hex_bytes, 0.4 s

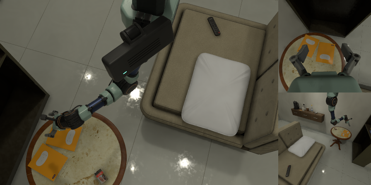R -459 1379 306, -72 69 4, 6 0 100, 96. Base. Camera 2245, 0 94 33, 100 0 0

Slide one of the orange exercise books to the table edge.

6C2801934800800800000800800800
